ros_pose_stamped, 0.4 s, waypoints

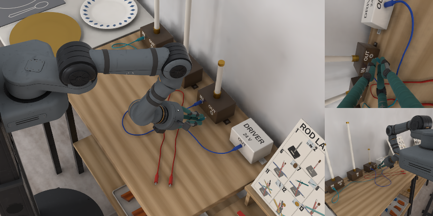R 606 -61 54, 78 14 -61, -15 -91 -39, 15. Base. Camera 46 -1121 1523, 24 60 -76, 93 -36 1
pose: {position: {x: 0.6063, y: -0.0610, z: 0.0541}, orientation: {x: -0.884, y: 0.154, z: -0.415, w: 0.150}}
gripper: {position: 0.0151}
base: {forward: 0.0000, left: 0.0000, turn_left: 0.000}

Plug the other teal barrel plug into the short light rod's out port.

pose: {position: {x: 0.6108, y: -0.0606, z: 0.0521}, orientation: {x: -0.886, y: 0.150, z: -0.412, w: 0.151}}
gripper: {position: 0.0000}
base: {forward: 0.0001, left: -0.0005, turn_left: 0.000}
